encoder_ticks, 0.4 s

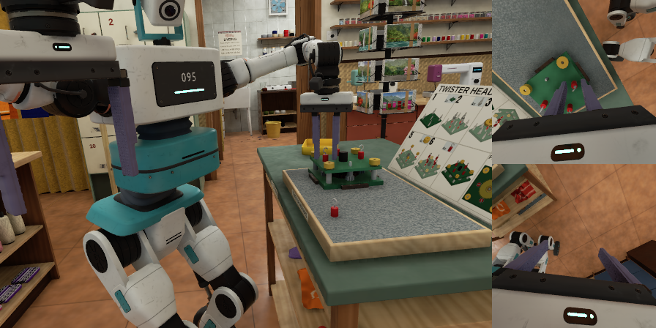R joints -3 109 24 117 -64 99 -147, 330 -386 218, 0 0 -100, 0 -100 0, 128. L joints 115 55 -111 117 -77 84 -19, 399 240 106, 0 1 -100, -98 -21 0, 35. Torso joints 272. Base. Camera 707 -564 333, -56 78 -28, 82 57 -6
2016,3284,2316,3376,1321,3173,378,128,3362,2672,784,3379,1171,3005,1831,35,272,0,0,2048

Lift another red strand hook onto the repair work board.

2016,3284,2316,3376,1321,3173,378,128,3357,2673,782,3381,1166,3000,1833,0,272,0,0,2048
